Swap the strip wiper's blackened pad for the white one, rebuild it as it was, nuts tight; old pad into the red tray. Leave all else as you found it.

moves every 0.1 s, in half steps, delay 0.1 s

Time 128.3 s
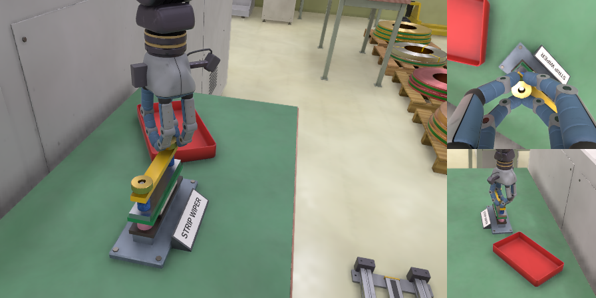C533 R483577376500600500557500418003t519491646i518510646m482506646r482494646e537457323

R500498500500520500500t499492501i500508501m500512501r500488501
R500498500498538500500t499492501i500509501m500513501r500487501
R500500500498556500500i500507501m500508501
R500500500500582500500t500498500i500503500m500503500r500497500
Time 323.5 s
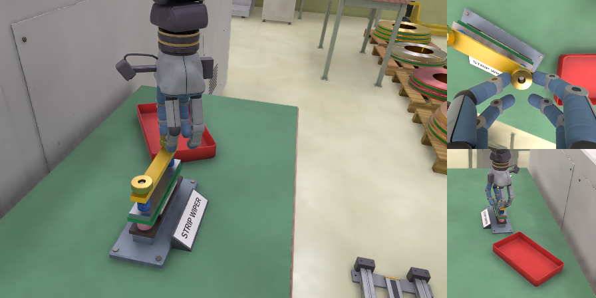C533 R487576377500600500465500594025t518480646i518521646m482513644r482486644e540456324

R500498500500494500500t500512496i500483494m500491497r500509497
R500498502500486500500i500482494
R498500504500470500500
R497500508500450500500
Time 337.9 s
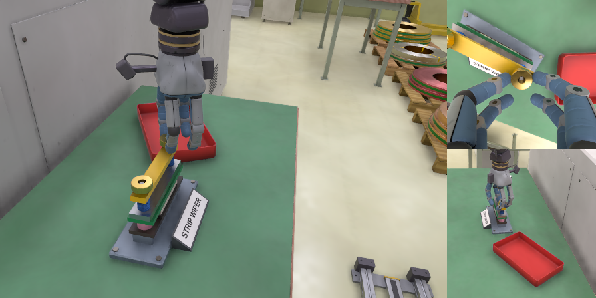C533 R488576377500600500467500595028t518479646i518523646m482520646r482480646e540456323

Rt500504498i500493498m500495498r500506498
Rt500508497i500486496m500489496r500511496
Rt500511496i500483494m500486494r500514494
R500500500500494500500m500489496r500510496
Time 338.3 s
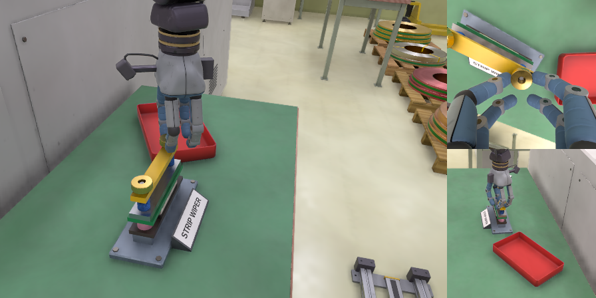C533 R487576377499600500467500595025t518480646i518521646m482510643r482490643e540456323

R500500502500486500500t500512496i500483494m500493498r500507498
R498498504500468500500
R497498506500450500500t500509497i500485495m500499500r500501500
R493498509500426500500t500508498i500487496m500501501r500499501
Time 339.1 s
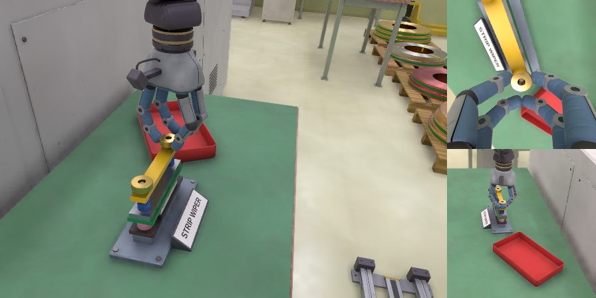C533 R484576379500600500405500530023t519481647i518519646m482507643r482493642e538457325

R485500506502382500500t499506498i501492498m500503501r500497501
R482500500500382500500t499505498i501494498m500505502r500495502
R481500496500382500500t499505498i501495498m500505502r500494502
R485500490500382502500i501494498m500504501
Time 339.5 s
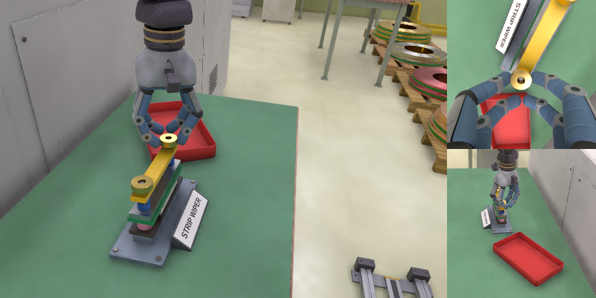C533 R481576379501600500413500450025t519479647i518520646m482511644r482489644e536458326

R485498490502380502500t499508498i501492498m500499500r500501500
R488498485502380502500t499510497i501489497m500495498r500505498
R492500483502382500500i502489497m500495498
R498500480500384500500t500511496i502488496m500496498r500505498
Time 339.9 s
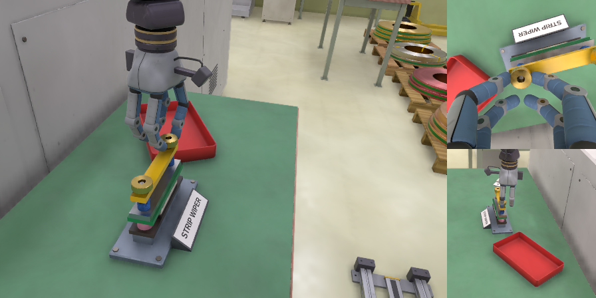C533 R479576377500600500478500402025t519479647i518520646m482509643r482492643e535458324

R500500482500382500500t500510496i502488496
R500500484500394502500i502489497r500501500
R505500487502414500500t499507497i502492497m500502501r500497501
R503500492500444500500t499508498i502491497r500498501
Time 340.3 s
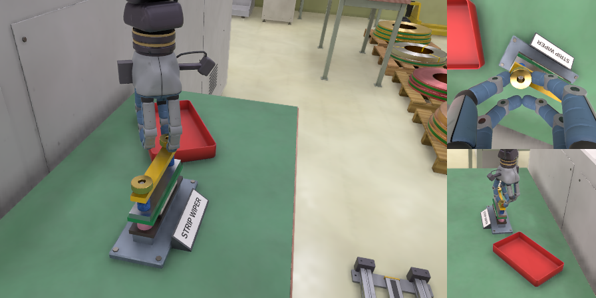C533 R480576374500600500548500412025t519479646i518520646m482508643r482493643e536457323

R499500494500474500500t499509497i502489496m500500501r500499500
Ri502489497m500499500r500501500
Rt499510497i502488496m500497499r500503499
Ri502488496
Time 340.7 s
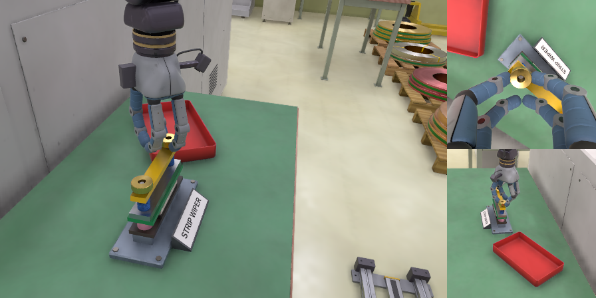C533 R480576373500600500558500418024t519480646i518520646m482508643r482493643e536457322

R500500500500502500500t500505498i501494498m500499499r500501499
R500500500500508500500t501500500i500499500m500501500r500499500
R498500502500520500500t500499500i500501500m500502501r500498501
R496500504500536500500m500502501r500498501
R497500508500560500500t500499500i500501500m500502501r500497501
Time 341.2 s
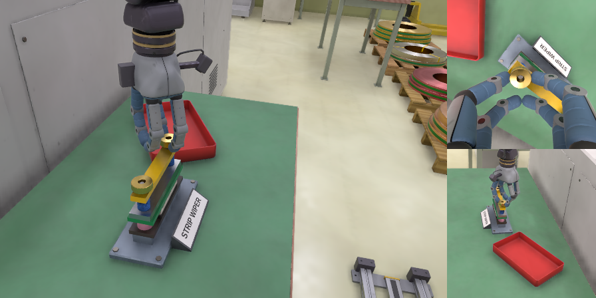C533 R479576374500600500546500411028t519478647i518521647m482509643r482492643e536457322

R497500512498588500500i500501500m500502500r500497500
R500500516498608500500t500495499i500505499m500506500r500494500
R500500518498614500500t500492499i500507500m500515502r500486502
R504500518500616500500m500515502r500485502
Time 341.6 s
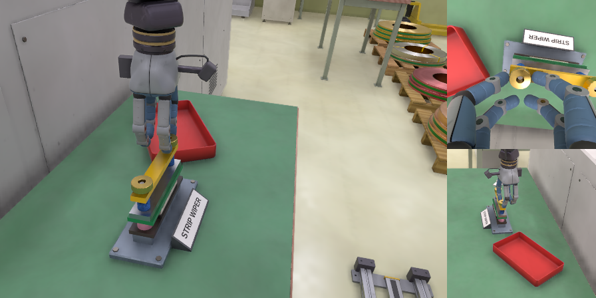C533 R479576377500600500479500402036t519473646i518525646m482515644r482486644e535458324

R508502517498616498500t500498500i500503500m500512502r500488502
R512502513498616498500t500502500i500501500m500507501r500493501
R513500511500616500500m500504501r500496501
R515498508500616500500
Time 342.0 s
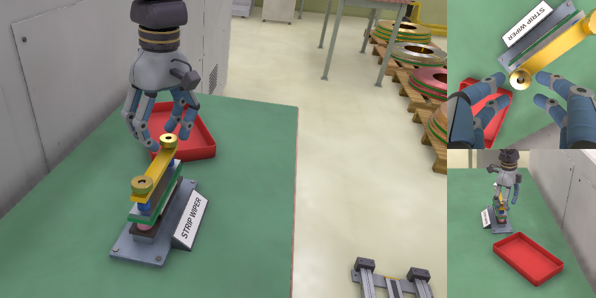C533 R481576379500600500415500448040t519471646i518528646m482527646r482474646e536458326

R517500506500616500500
R518502502498616500500
R518500498498616500500
R516500496498616500500
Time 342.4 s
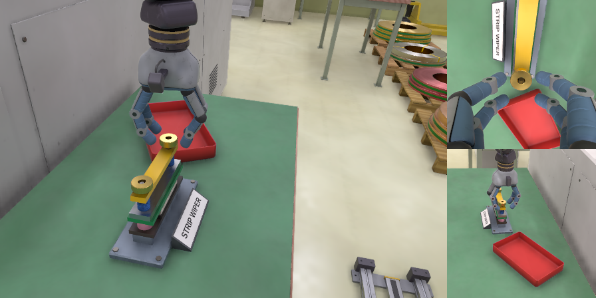C533 R485576380500600500403500526040t519472646i518528646m482527646r482473646e538457325

R515500490500616498500
R513500488500616498500
R511500487500616500500
R506500485498616500500
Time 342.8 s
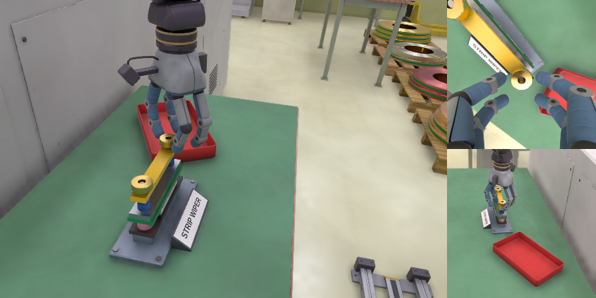C533 R487576378500600500453500588040t519472646i518528646m482527646r482473646e540456324

R504500481498616500500
R500500482500616500500
R498500482500616500500
R494500485498616500500
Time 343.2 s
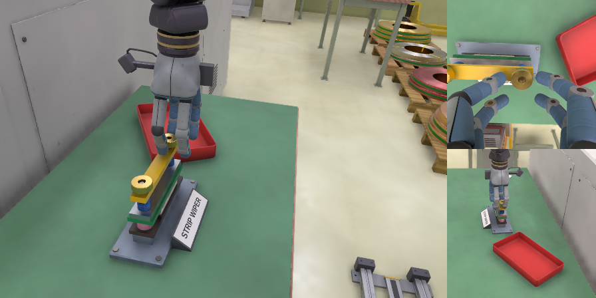C533 R487576374500600500531500595040t519472646i518528646m482527646r482473646e540455322

R490500485498616500500
R486500487498616500500
R485502490500616498500
R483502494500616498500
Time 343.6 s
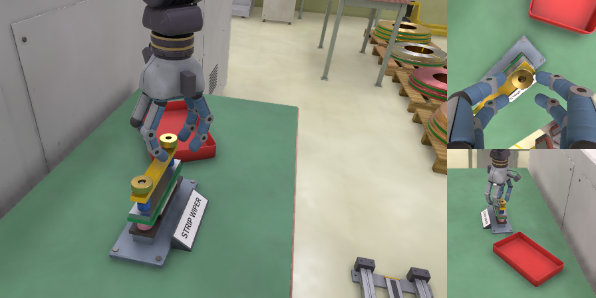C533 R485576372500600500591500542040t519472646i518528646m482528646r482473646e539455321

R483500496500616500500
R484498500498616500500
R482500504498616500500
R487502506500590500500
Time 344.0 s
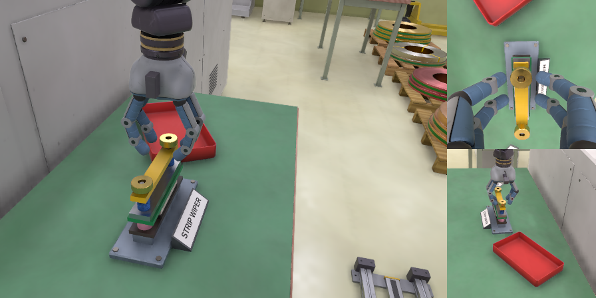C533 R482576371500600500596500473040t519472646i518528646m482528646r482473646e538455321

R494500503500548500500
hold
R500500500
hold
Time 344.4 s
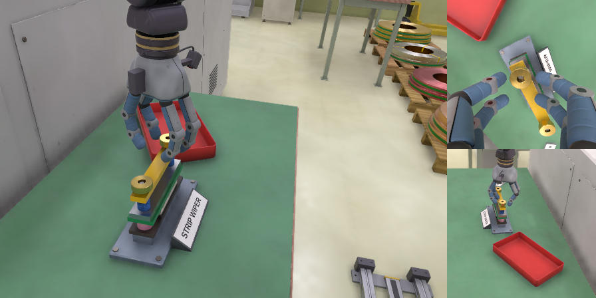C533 R481576372500600500583500445040t519472646i518528646m482528646r482473646e537456322

Rt500502500i500497500m500497500r500503500
Rt500506500i500494500m500495500r500506500
Rt500509500i500491500r500504500
Rt500504500i500496500m500496500r500504500
Rt500504500i500496500m500496500r500504500
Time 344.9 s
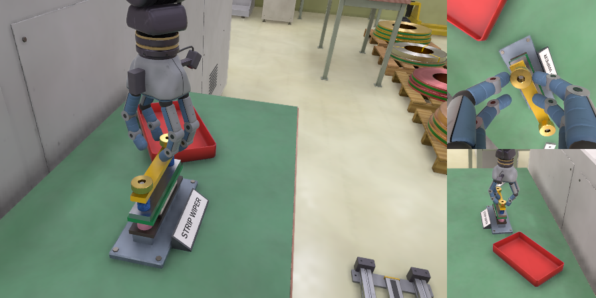C533 R481576372500600500583500445027t519478646i518522646m482523646r482477646e537456322

Rt500498500i500501500m500496500
Rt499500500i500499500m500499500r500500501
Rt500504499i500493498m500495498r500505498
Rt500510497i500486495m500489496r500511496
Rt500512496i500482494m500485495r500515494
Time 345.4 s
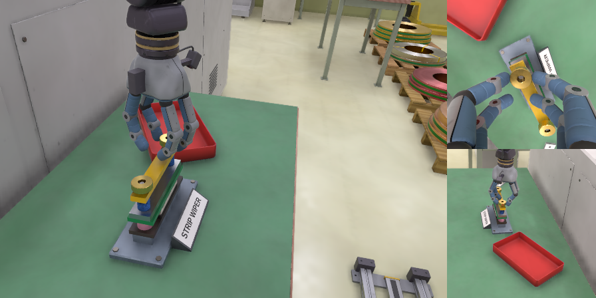C533 R481576372500600500583500445026t518478646i518521646m482518645r482481646e537456322

R500500500500496500500
R502500500500486500500t500512496i500483494
R504500498500468500500
R508500497500450500500r500502500
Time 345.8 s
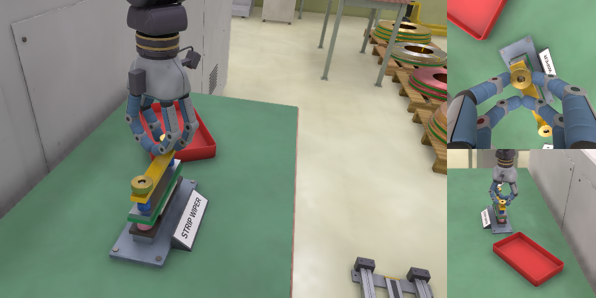C533 R481576372500600500587500450024t519480646i518520646m482507642r482493641e537456322

R512500497502426500500
R514500498502402500500
R516498500500388500500
R516500502500382500500
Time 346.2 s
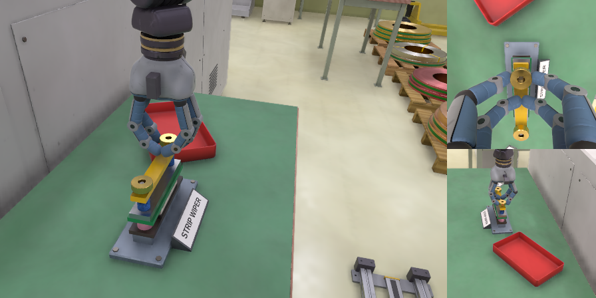C533 R483576372500600501600500494024t520480646i518520646m482507642r482493642e538455321

R517500506500380502500
R513500511502380502500
R512498515502382500500
R508500515502382500500
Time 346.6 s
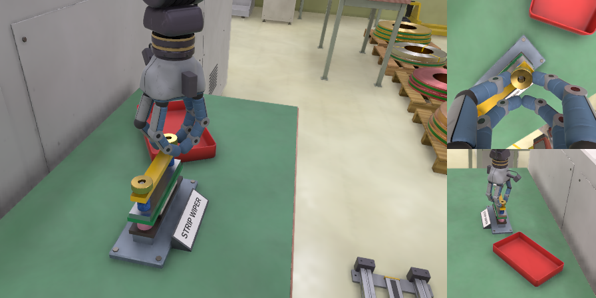C533 R486576373500600500572500569024t519481646i518520646m482507642r482493642e540455321

R508500515500380500500
R502500518500380500500
R498500518500380500500
R498500516502380500500i501483494
